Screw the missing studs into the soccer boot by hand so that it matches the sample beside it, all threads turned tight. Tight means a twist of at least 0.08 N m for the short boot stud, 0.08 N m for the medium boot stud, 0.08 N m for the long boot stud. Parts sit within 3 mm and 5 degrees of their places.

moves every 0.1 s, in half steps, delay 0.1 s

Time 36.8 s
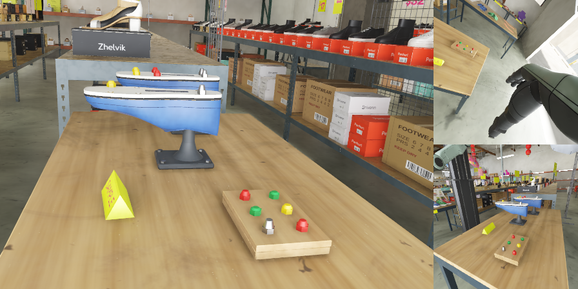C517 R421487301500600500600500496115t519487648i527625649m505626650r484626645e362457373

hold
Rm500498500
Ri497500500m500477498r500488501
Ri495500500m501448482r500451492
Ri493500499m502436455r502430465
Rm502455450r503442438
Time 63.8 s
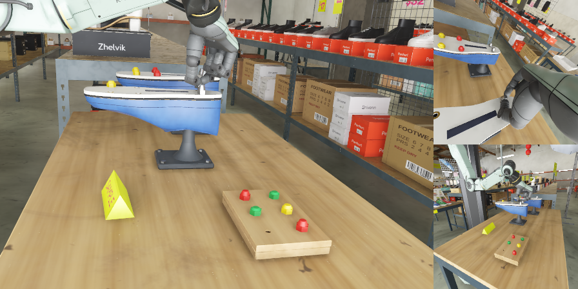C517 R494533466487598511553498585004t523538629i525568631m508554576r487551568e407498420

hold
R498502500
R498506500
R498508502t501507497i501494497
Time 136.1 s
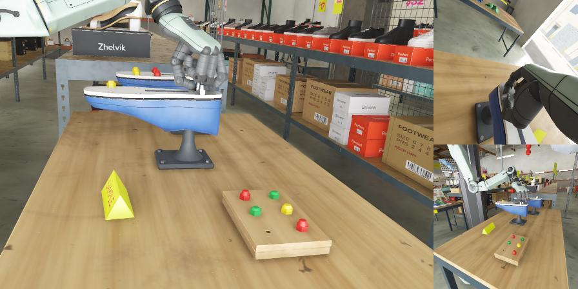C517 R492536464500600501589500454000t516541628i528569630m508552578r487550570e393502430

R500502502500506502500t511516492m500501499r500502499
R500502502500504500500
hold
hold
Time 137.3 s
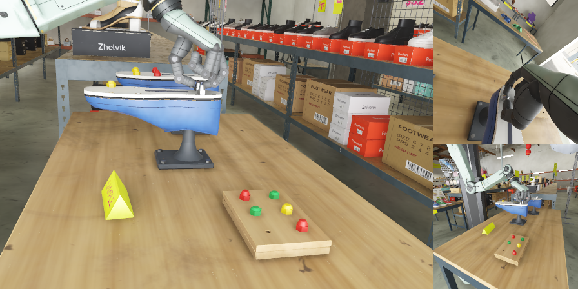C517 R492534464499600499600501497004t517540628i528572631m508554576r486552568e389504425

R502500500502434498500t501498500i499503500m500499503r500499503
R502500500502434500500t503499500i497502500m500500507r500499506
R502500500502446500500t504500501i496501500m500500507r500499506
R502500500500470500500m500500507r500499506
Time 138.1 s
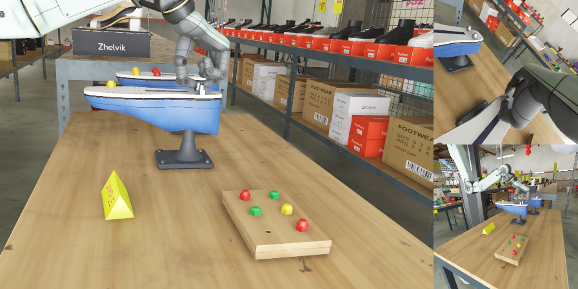C517 R493534465500600500581500558008t522537628i524575630m508552588r486549578e393503421

hold
R500506500t500502500i500497500
R500512500502502500500t500504500i500495500
R500510498t500504500
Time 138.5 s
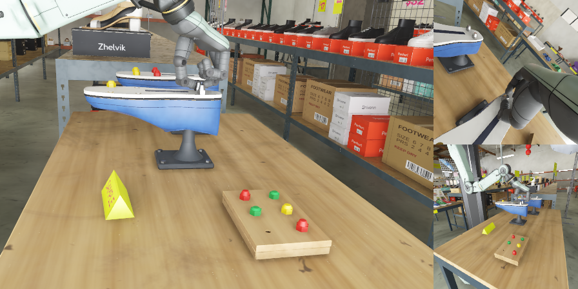C517 R493535465500600500581500558007t522537629i524575630m508552589r486548579e392503421

R500504498500502500500t500498500i501495500
R500502500498504502500t500501499i500498499
R500502500500508502500t501508496i502492496m500500497r500500498
R498504498500528500500t502515493i503487493m500500496r500500496
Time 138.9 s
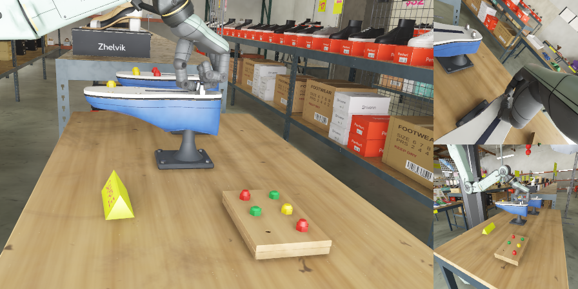C517 R493535465500600500583500556004t522538628i524571630m508552589r486548579e392503421

R496502498498552500500t502516492i503486492
R496502498498564500500t502517493i502484492m500500496r500500496
R496502498500566500500m500500496r500500497
R496504498500566500500t506517492i501484491m500500496r500501497
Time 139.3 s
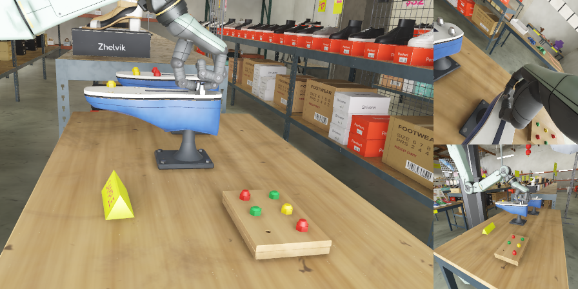C517 R493535465500600500597500526003t519540628i526571630m508552584r486548575e389504423

R496504498498568500500m500500496r500501497
R496504498498572502500
R496504502500574502500m500500496r500501497
R498502504498556500500
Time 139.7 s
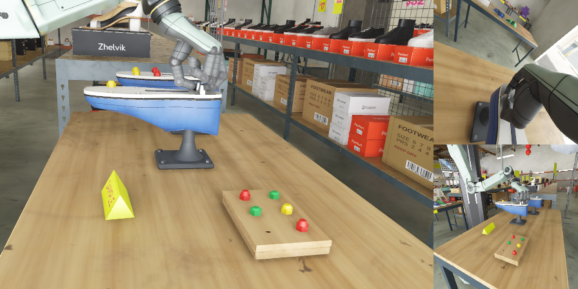C517 R492536464499600501597501475001t518541628i525570630m508552579r486549571e390503427

R500502504498528500500
R500502504498512500500t510516492m500502499r500501498
hold
R500502504500504500500
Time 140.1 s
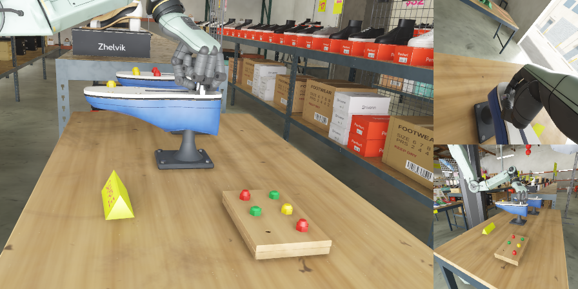C517 R492536464500600500587500450001t517541628i525570630m508553576r486550569e393502431

hold
hold
R500496506500500502500t507512495i501489495
R500490506500492502500t502503499i500497499
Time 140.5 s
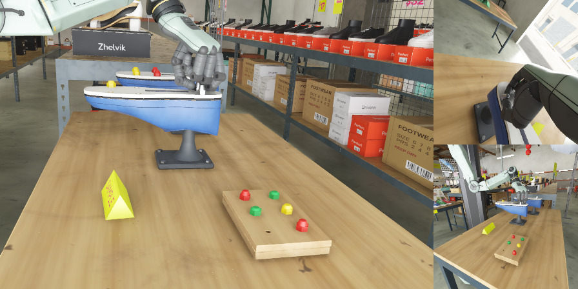C517 R492536464500600501586500449002t517541628i525570630m508554576r486551568e393502431

R502490506500466500500t500499500i501500500
R502492504500440498500i500500499
R502496500500432498500t499498500i500501499
R502500500502432500500
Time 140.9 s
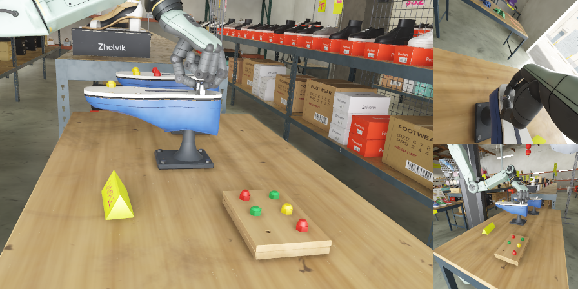C517 R492534464499600500596501472003t518540628i525571631m508554576r486551567e391503428

R502500500502432500500t500497500i500503500
R502500500502434498500t500498500i500503500
R502500500502434498500t501499500i500503500m500499503r500499502
R502500500502434500500t503499500m500499507r500499506
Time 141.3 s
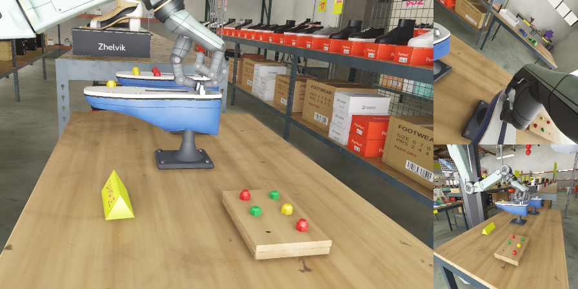C517 R493534465499600500597501523007t517538628i524573630m508554576r486551567e389504423

R502498500502446500500t504499500m500500507r500499506
R502500500500470500500m500500507r500499507
R500500500500490500500t502500501m500499506r500499506
Ri499501500m500499505r500499505
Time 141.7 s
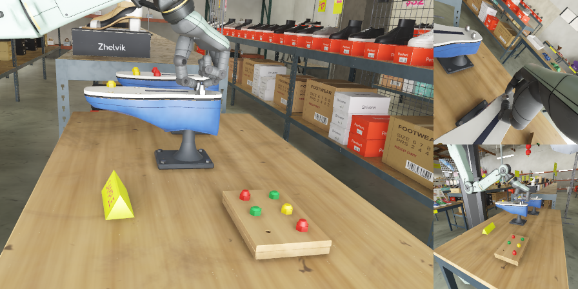C517 R493534465500600500581500558008t521537628i524575630m508553584r486549574e393503421

hold
Rm500500502
hold
R500504500t500502500i500497500
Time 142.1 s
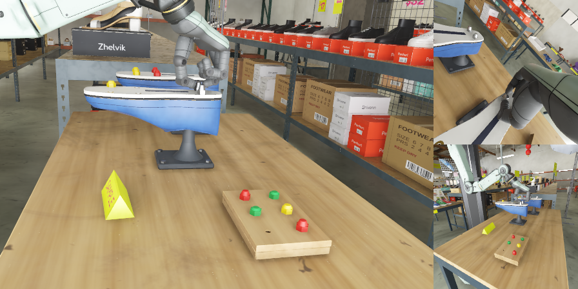C517 R493534465500600500581500559008t522537629i523576630m508552589r486548579e393503421

R500510500500502500500t500504500i500495500
R500510500
R500506500500502500500t500499500i500495500
R500504500500504500500t500498500i500500501
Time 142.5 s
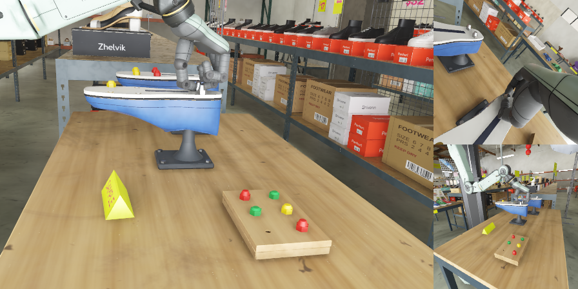C517 R493535465500600500581500558004t522540629i524572630m508552590r486548579e392503421

Rt501504498i501495498m500500499r500500499
R498504500500514500500t502512494i502490494m500500496r500500497
R498502498500540500500t502517492i503486492r500500496
R496502498498558502500m500500496
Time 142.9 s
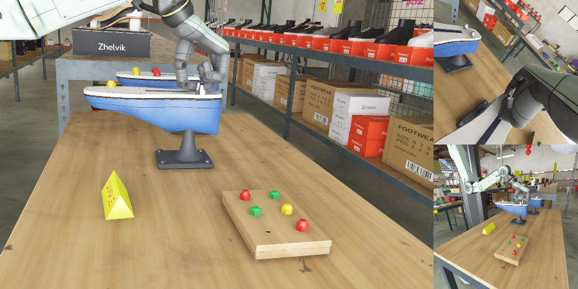C517 R493536465500600501585500553003t522540628i524570630m508552588r486549578e391504421

R496502498498566502500t504517492i503484492m500500496r500500497
R496502498498566500500m500500496r500500497
R496504500500568500500i499484491m500500496r500501497
R496504504500570500500t505517491m500500496r500501497
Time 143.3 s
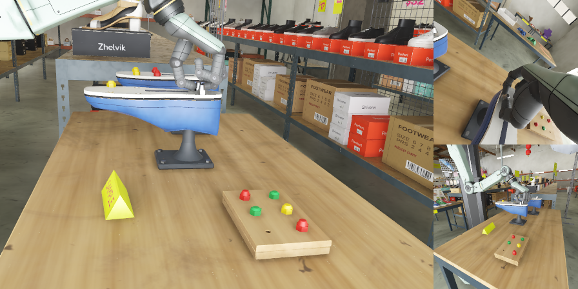C517 R493535464500600500600500509001t520540628i533568630m508552583r486549574e388504424

R498504504498570500500
R498502500498568502500t510516492m500500497r500501497
R498502496498548502500
R500504494498522502500t506514493i495486491m500501498r500501497
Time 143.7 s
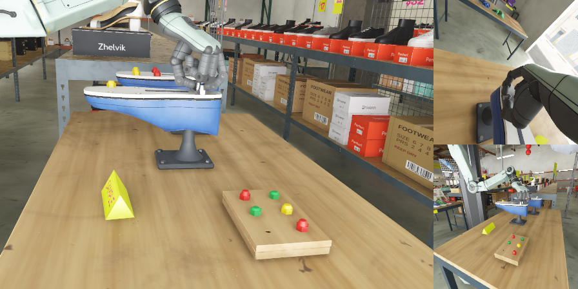C517 R492535465500600501591500459000t518542627i532569630m508552578r486550570e392502430

R500504494500508502500
R498504490498506502500
R494504482498506502500t507513495m500501499r500501500
hold
